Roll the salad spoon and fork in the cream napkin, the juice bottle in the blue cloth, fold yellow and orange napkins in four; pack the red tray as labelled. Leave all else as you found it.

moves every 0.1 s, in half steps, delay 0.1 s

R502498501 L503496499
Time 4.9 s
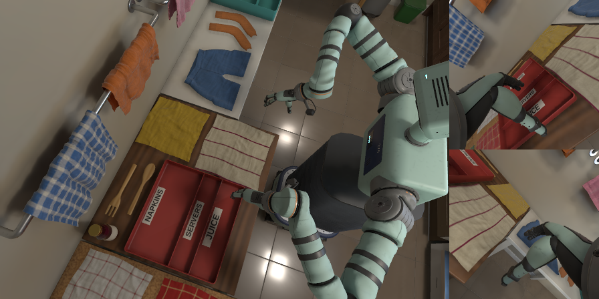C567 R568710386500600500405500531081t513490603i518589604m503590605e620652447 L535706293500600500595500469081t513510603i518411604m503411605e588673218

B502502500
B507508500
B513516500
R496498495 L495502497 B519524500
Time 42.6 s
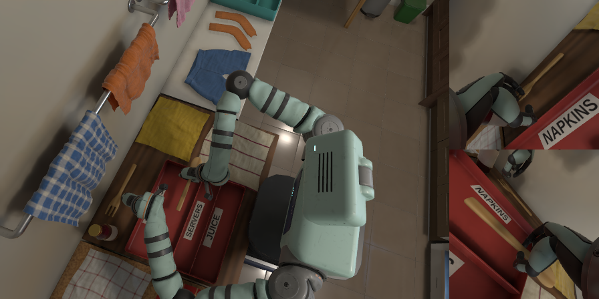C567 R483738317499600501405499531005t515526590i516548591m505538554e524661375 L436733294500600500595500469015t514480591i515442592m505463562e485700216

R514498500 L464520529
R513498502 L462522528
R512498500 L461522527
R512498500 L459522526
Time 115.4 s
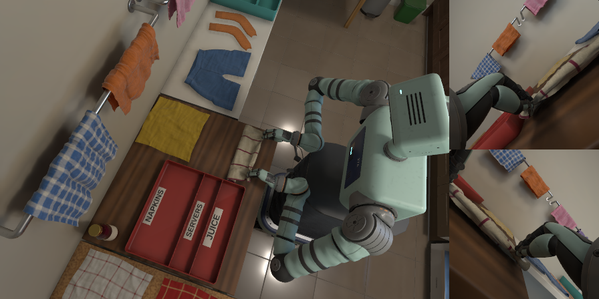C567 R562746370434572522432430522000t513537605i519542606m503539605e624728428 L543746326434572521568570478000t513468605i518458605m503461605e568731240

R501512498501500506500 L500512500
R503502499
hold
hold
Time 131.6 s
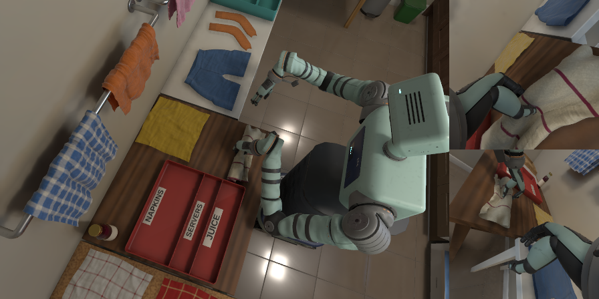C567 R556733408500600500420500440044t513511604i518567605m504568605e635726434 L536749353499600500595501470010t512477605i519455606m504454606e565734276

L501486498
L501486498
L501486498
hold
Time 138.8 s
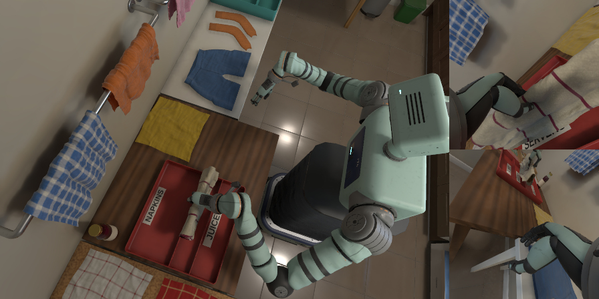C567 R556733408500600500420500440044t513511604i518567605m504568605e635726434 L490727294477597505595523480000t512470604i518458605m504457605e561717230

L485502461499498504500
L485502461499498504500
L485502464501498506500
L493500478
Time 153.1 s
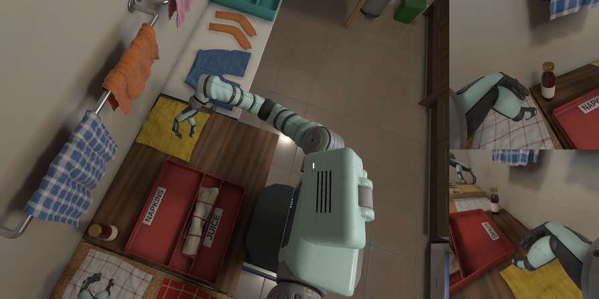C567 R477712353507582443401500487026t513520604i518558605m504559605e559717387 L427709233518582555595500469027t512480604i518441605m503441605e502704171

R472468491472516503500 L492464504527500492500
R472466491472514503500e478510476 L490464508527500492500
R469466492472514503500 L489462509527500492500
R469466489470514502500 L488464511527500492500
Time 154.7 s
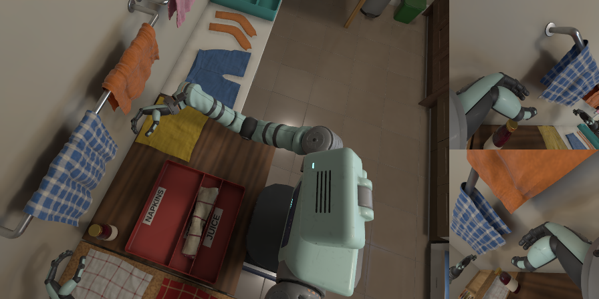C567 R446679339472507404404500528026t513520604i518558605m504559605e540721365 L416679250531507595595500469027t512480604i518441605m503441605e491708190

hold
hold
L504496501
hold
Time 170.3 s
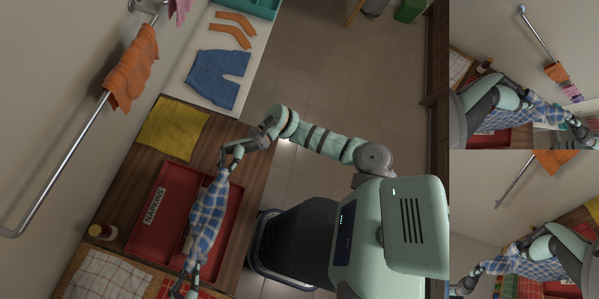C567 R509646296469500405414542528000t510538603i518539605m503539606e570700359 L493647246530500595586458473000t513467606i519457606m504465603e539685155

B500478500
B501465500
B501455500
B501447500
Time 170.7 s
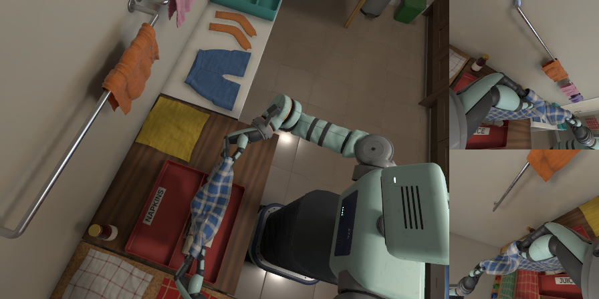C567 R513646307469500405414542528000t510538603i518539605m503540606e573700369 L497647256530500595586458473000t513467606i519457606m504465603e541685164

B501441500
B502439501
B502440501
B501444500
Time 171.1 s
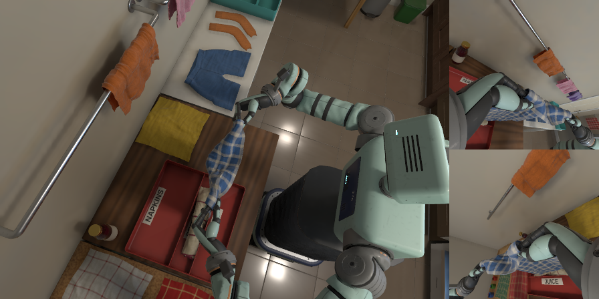C567 R521646333470500405414542527000t510538603i518539605m503540606e580700393 L505647283530500595587458473000t513467606i519457606m504465603e549685188

B500450500
B501458500
B501469500
B500482500
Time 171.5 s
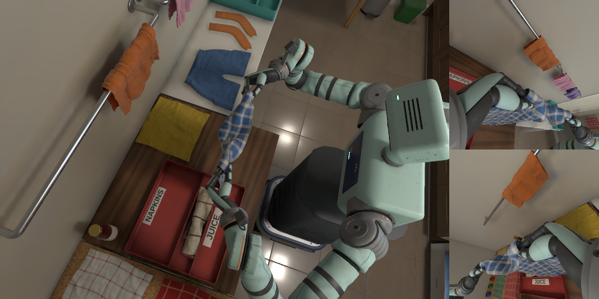C567 R527646354470499405414542527000t510538603i518539605m503540606e586700414 L511647304530501595587458473000t513467606i519457606m504465603e556685209

hold
hold
hold
hold
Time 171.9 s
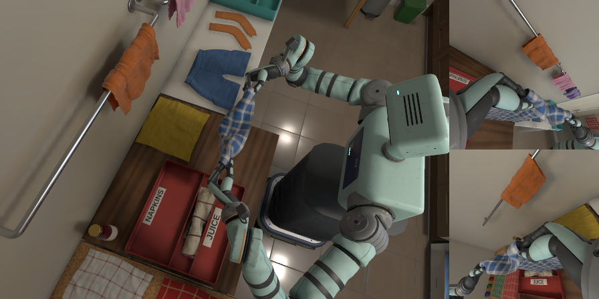C567 R528646355470500405414542527000t510538603i518539605m503540606e588699418 L512647305530500595586458473000t513467606i519457606m504465603e557685214

hold
R504498512 L504496512
R494500520498500499500 L494500520498500499500
R482504531498500496500 L480504530498500496500
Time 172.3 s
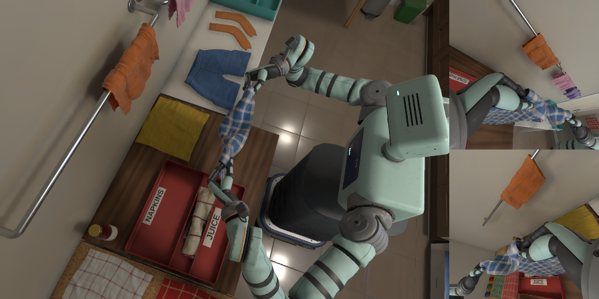C567 R527646356470500405414542527000t510538603i518540605m503540606e588700419 L511647306530501595586457473000t513467606i519457606m504465603e557685214

R478508541499500494500 L476506537499500494500
R479508543499500494500 L478506541499500494500
R481506540498500496500 L479504539498500496500
R482506538498502496500 L480504537498500496500
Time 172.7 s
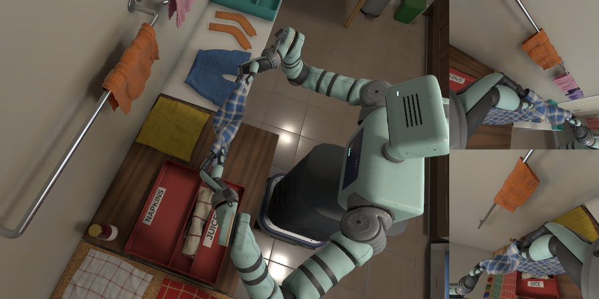C567 R522648365470500405415546527000t510538603i518540605m503540606e590700421 L505649314531501595584454473000t513467606i519457606m504465603e551684220

R482506538499502494500 L481506536499500494500
R481506536499500494500e500500500 L481506533
R482508531498500496500e498502496 L480508530498498496500
R483510529499502494500e498500499 L481508528499498494500
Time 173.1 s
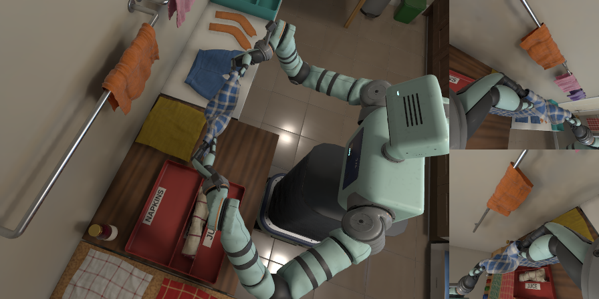C567 R517650373470499405417549526000t510538603i518540605m503540606e591700422 L500651322531501595583451473000t513467606i519457606m504465603e546684227

R484508528499502494500 L483506525499500494500
R485508526498500496500 L485508523498500496500
R485508523498500496500 L485508523498500496500
R484508521 L484508521
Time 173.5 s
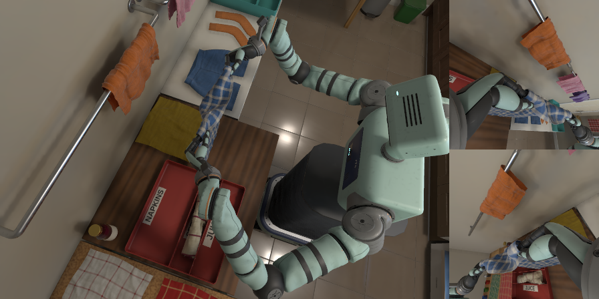C567 R513653378469499405419552526000t510538603i518540605m503540606e591700422 L496653327531501595581447474000t513467606i519457606m504465603e543684233

R486508522499500497500 L485508519499498497500
R487510520501500496500 L485508519501498496500
R487510520501502496500 L487508520501500496500
R487510520498502496500 L485510519498500496500
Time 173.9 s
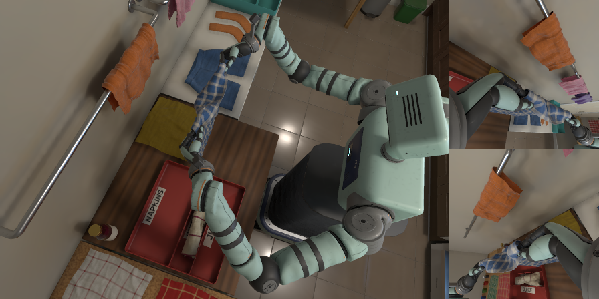C567 R509656384470500405420555525000t511538603i518540605m503540606e591699423 L492656332531500595579444474000t513467606i519457606m504465603e541684238

R485510519498500496500 L485510519
R486510517499500497500 L488510518499498497500
R489510517499500497500 L489512517
R489510517498500496500 L487510516499500497500
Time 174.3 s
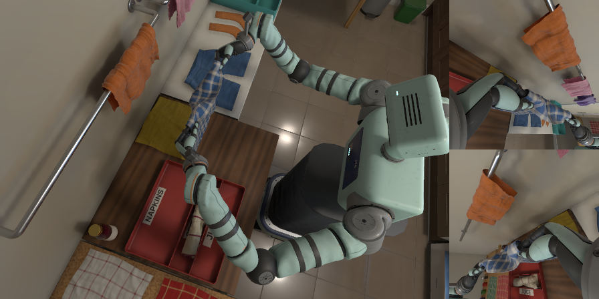C567 R505659388470500405422557525000t511538603i518540605m503540606e590698423 L488659336531500595578442475000t513467606i519457606m504465603e539684243

R487510516498502496500 L487510516498500496500
R488512514501502496500 L490512515498500496500
R488512514501500496500 L490512512
R490512512498500496500 L490512512499498497500
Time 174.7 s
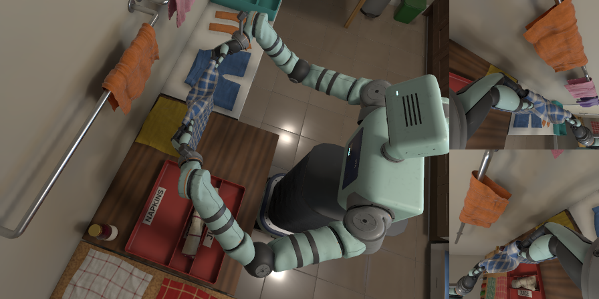C567 R502662392469500405424560525000t511538603i518540605m503540606e590698422 L485663340531500595576440475000t513467606i519457606m504465603e538685247

R491512511 L490512512498498496500
R491512511499500497500 L491514511498500496500
R492514509501500496500 L492514509499500497500
R491514506501500496500 L491512506499500497500
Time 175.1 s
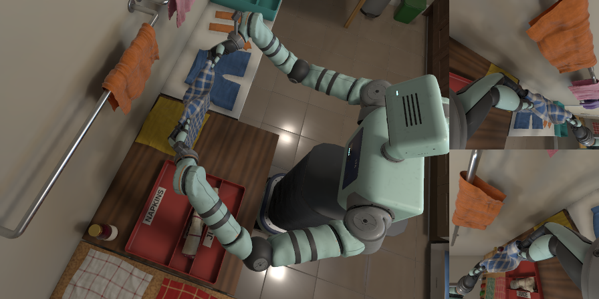C567 R499666394470500405425562524000t511538603i518540605m503540606e589697422 L482666342531501595574438476000t513467606i519457606m504465603e537685251

R491512506498502496500 L492512504499500497500
R494512506498502496500 L495512504499500497500
R499506502 L497508501
hold
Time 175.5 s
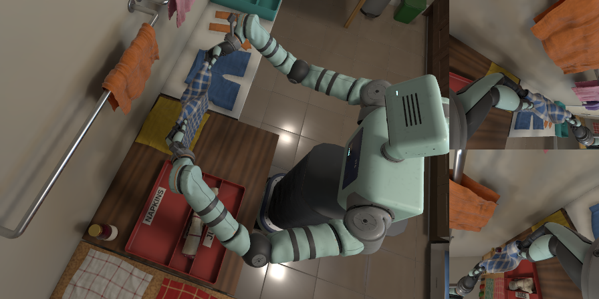C567 R496669396469499405427564523000t511538603i518540605m503540606e589697421 L480670344531500595573436476000t513467606i519457606m504465603e537686253

L503496499
R503496499
hold
hold
hold
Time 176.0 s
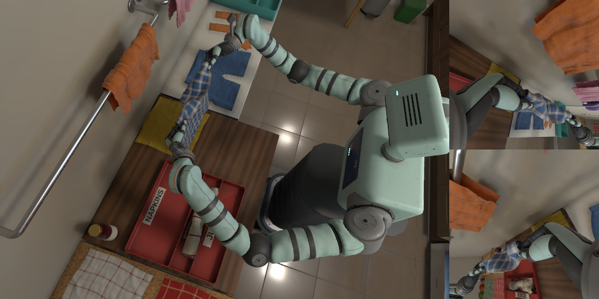C567 R496669396469500405427564524000t511538603i518540605m503540606e589697421 L479670344531500595573436476000t513467606i519457606m504465603e537686254

hold
hold
R505508496499500497500 L506508494499500497500
R509522494e501518491 L508520491
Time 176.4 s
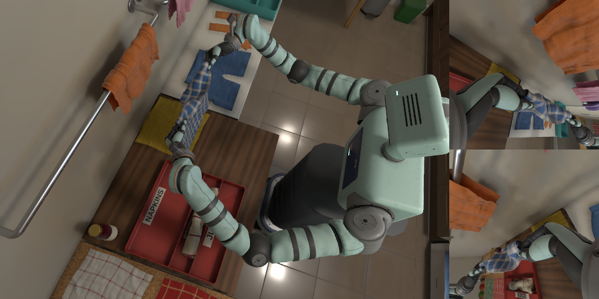C567 R496669396469500405427564524000t511538603i518540605m503540606e589697421 L479670343531500595573436477000t513467606i519457606m504465603e537686254

R513526492499500497500 L511524491499500497500
R514526490499500494500 L514524490498500496500
R517524492 L517524492498500496500
R519524493499498497500 L519524493501500496500
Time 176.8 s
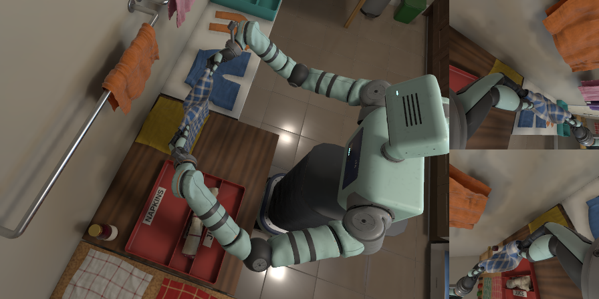C567 R498676394469500405429567523000t511538603i518540605m503540606e590702420 L482676341531501595571433477000t513467606i519457606m504465603e538689250

R523526494499498494500 L523524491501500496500
R527526492499500494500 L527524492498500496500
R531526489498500496500 L532524492498500496500
R534524489498500496500 L534524489498502496500
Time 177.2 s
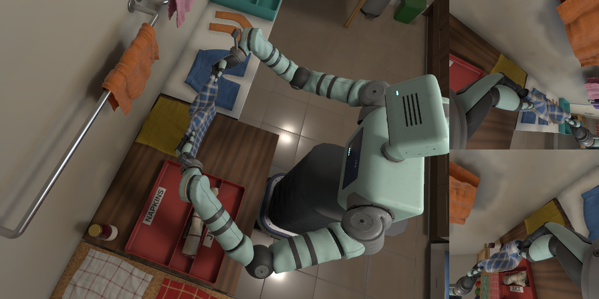C567 R503682392469500405431569523000t511538603i518540605m503540606e595708422 L486682340530500595569431478000t513467606i519457606m504465603e540694246

R537524488499500494500 L537526488498502496500
R538526489499500494500 L538526489499500494500
R538526489499498494500e524530499 L539524488499500494500
R539524488498498496500 L539524488e518524480
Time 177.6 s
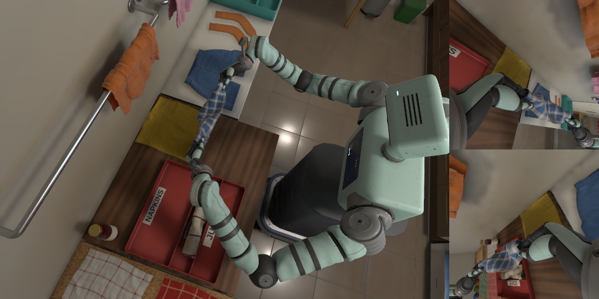C567 R511689390469500405434572522000t511538604i518540605m503540606e601715423 L494689337530500595566428479000t513467606i519457606m504465603e544697239

R539524488498500496500 L538526486498502496500
R538526489499500494500 L538526486499502494500
R537526488499498494500 L538526489499500494500
R535526490499498494500 L535524490498500496500
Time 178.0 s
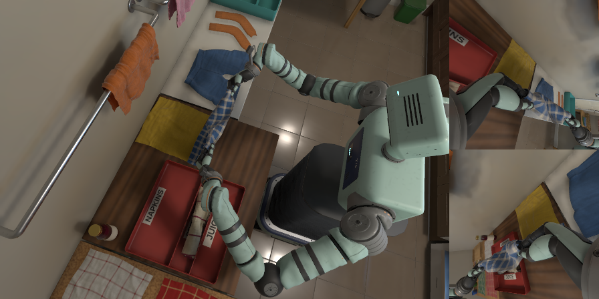C567 R519695387469500405436574521000t511538604i518540605m503540606e608721424 L502695334531500595564426479000t513467605i519457606m504465603e548702233

R534526491499500494500 L533524490498502496500
R534526489498500496500 L533524490499502494500
R534526489498498496500 L535526490499500494500
R534524489499498494500e526522493 L535526490498500496500
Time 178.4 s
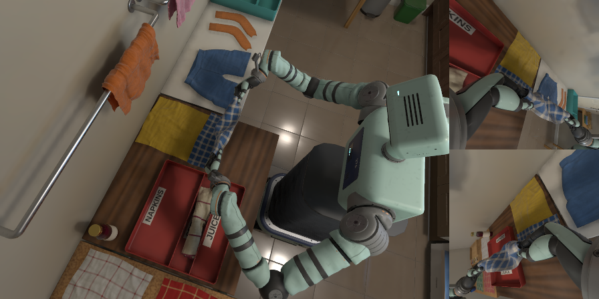C567 R527701385469500405438576520000t511538604i518540605m503540606e615726424 L510701332531500595561423480000t513467605i519457606m504465603e552704228

R534524489499500494500 L534526489498500496500
R534526489499500494500 L534526489498502496500
R533526490498500496500 L534524489498502496500
R533526490498500496500 L533524490499500494500
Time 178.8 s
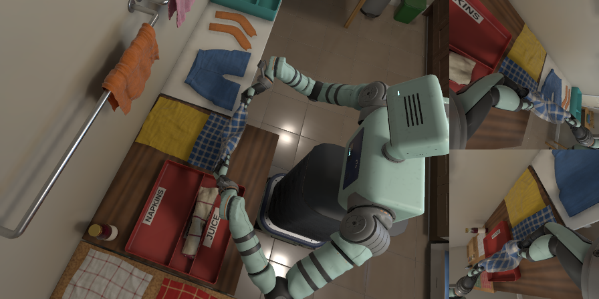C567 R534708382469500405442579519000t511538604i518540605m503540606e622731423 L517708330531500595559421481000t512467605i519457606m504465603e557706223

R535526490499498494500 L533526490499500494500
R535526490499498494500 L535526490
R533526490499500494500e529520488 L535526490498500496500
R531524489499500494500 L531524489499500494500
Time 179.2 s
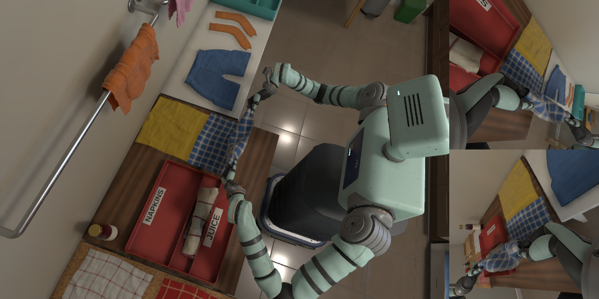C567 R541714380469500405444581518000t511538604i518540605m503540606e630735423 L524714328531500595556419482000t512467605i519457606m504465603e561709219

R519514493 L519512493
hold
L502498501
hold
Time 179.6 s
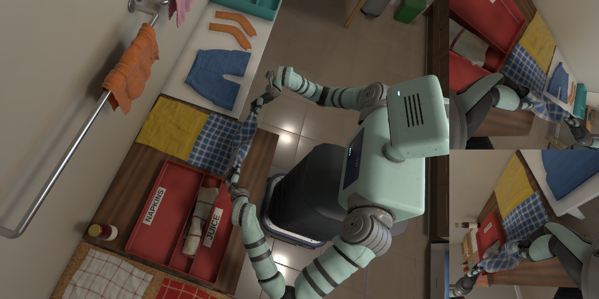C567 R544717379469500405446582518000t511538604i518540605m503540606e634737421 L527717326531500595554418482000t512467605i519457606m504465603e564710217

hold
hold
R515506495 L512504496
R526518493 L523514494
R530520491 L527518492e520516492
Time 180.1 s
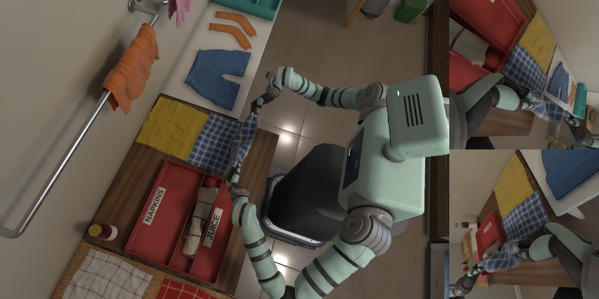C567 R545718379469500405446582518000t511538604i518540605m503540606e636738421 L528718326531500595554418482000t512467605i519457606m504465603e565710217

R530520491 L527516492e520516492
R527520492 L527516492e518510490
R527518492 L526516493e518508490
R527518492 L526514493e518508490
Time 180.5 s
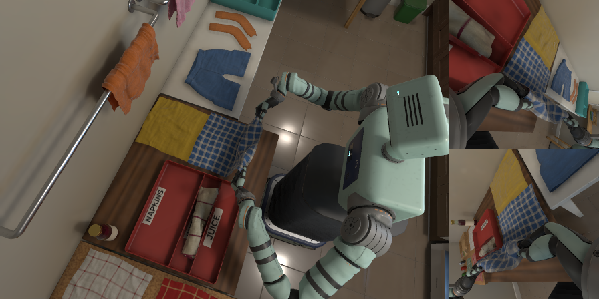C567 R551723377469500405446582518000t511538604i518540605m503540606e643741418 L534722324531500595554418482000t512467605i519457606m504465603e569713214

R529516493 L527512492e518508490
R530516491 L528512490e519506489
R528516490 L530510491e521504490
R527514492 L530510491
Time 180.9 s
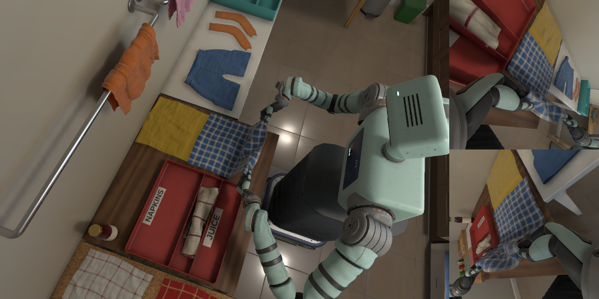C567 R557728375469500405446582518000t511538604i518540605m503540606e650743415 L539726323531500595554418482000t512467605i519457606m504465603e574714211

R529512493 L529510493
R527512492 L529510493
R524514492 L527510492
R524514492e525508480 L523510494
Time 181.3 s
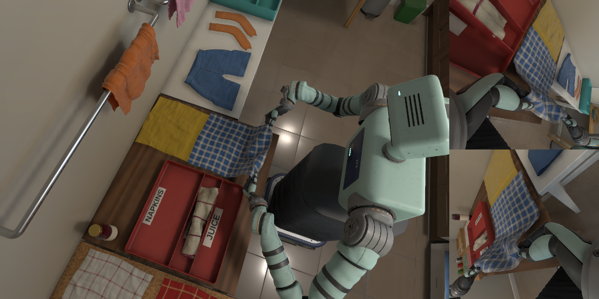C567 R563731373469500405446582518000t511538604i518540605m503540606e657744411 L546729321530500595554418482000t512467605i519457606m504465603e579715209

R522512493 L520510494
R519510496 L520512494
R518510495 L518514495
R518510495 L515516495
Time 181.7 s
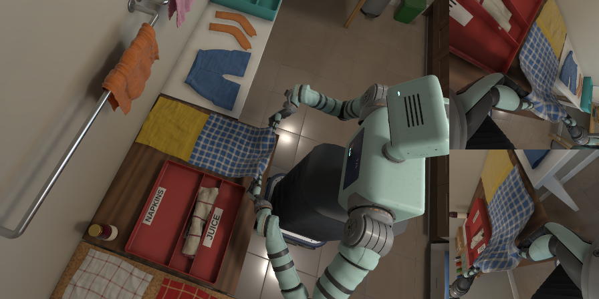C567 R568735371469500405446582518000t511538604i518540605m503540606e663745408 L550732319531500595554418482000t512467605i519457606m504465603e583716207

R517510497 L515514495
R515510495 L514514497
R515512495 L511514498
R512512496 L511514498
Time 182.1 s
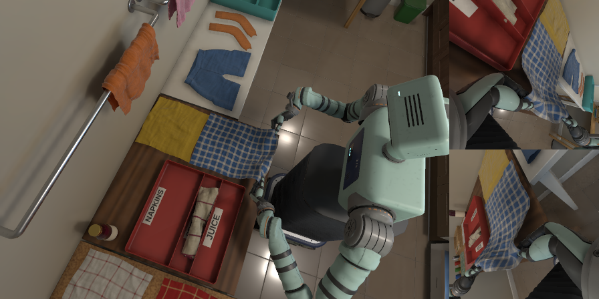C567 R571737370469500405446582518000t511538604i518540605m503540606e667746405 L553736318531500595554418482000t512467605i519457606m504465603e586717206

R512512496 L511514498
R512512496 L509514497
R511510498e510502485 L507512497
L506506499
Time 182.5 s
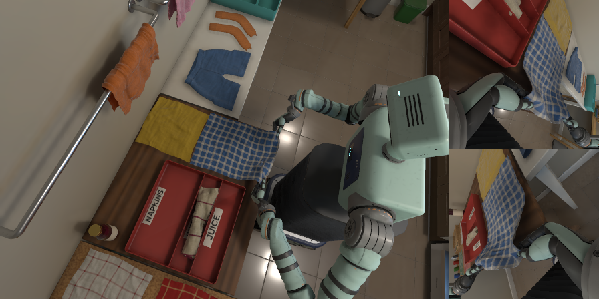C567 R573741369469500405446582518000t511538604i518540605m503540606e671746403 L555739318531500595554418482000t512467605i519457606m504465603e589719206

R503500499
hold
hold
R499496502 L497494501
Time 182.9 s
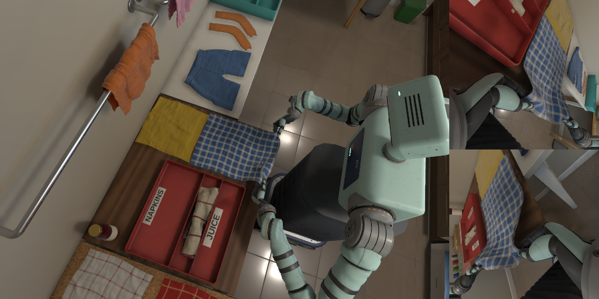C567 R574742369469500405446582518000t511538604i518540605m503540606e672746401 L555741317531500595554418482000t512467605i519457606m504465603e590719206

R493496503 L494494501
R489498505 L494494501
R491498506 L494494501
R492498504 L494494501
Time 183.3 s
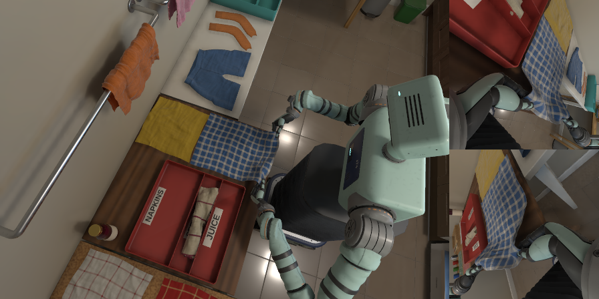C567 R572742370469500405446582518000t511538604i518540605m503540606e670746402 L554740318531500595554418482000t512467605i519457606m504465603e589719206

R493498503 L496494502
R496498502
hold
hold
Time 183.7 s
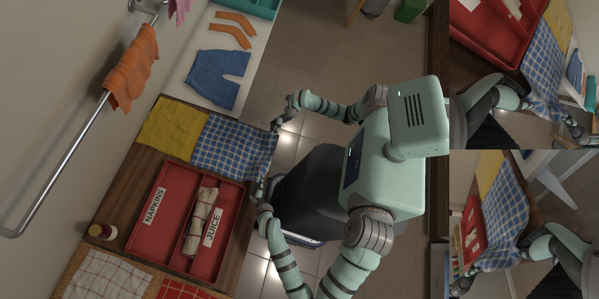C567 R571742371469500405446582518000t511538604i518540605m503540606e668746403 L553739318531500595554418482000t512467605i519457606m504465603e588719207

hold
Rt506530481i497478487m501489492 Lt505463478i496524486m501506495
Rt504515492i499492496m500498496 L500498500t503479490i498511494m500497499
Rt502495500i500507500m500510501 Lt501500498i499494500m499485502
Rt502488501i500513501m500511501 Lt500508499i499490500m500486502
Rt502485502i499514500m500512500 Lt500510499i499490499m500483502
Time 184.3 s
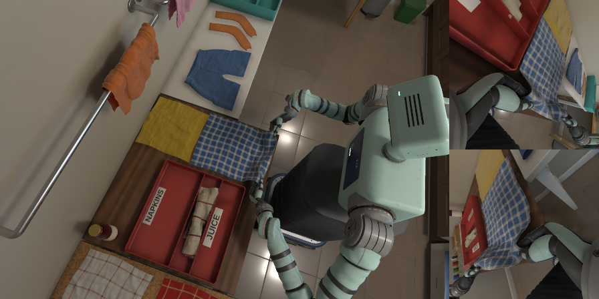C567 R570742371469500405446582518000t511537603i519544605m503546606e668746403 L553740318531500595554418482000t513466604i519454606m503458603e587719207

Rt502487501i498510499m501508498 Li499493499
Rt501495501i499503500m500503499 Lt500504501i500497500m500495501
Rt500499500i500499500 Lm500500501
Rt500502500 Lt500498500m499500500
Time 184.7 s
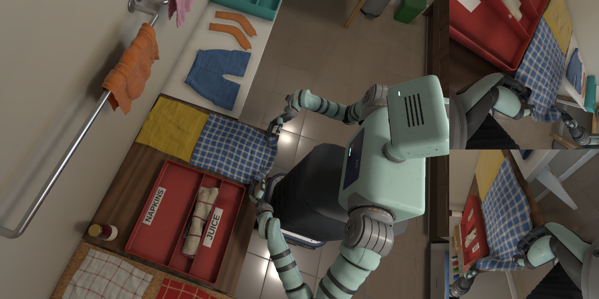C567 R571742371469500405446582518018t513524604i517555605m504554605e668746403 L553740318531500595554418482017t513475604i518446605m504445605e588719207

Lt501491498i500505499m500503499
Lt501488496i499507498m500504498
Lt500492498i499505499m500503499
Lt500499500i500501500m500501500
